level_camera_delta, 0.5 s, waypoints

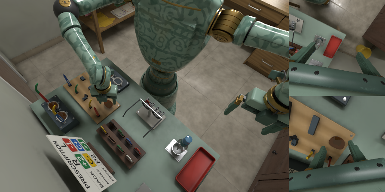R -140 698 369, 0 100 0, 100 0 -5, 59. L 347 449 182, 0 100 0, 85 0 -53, 110. Base. Camera 759, 5 86 50, 100 -6 0

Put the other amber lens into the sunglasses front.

R499520500500500500500 L500500500 B500500500
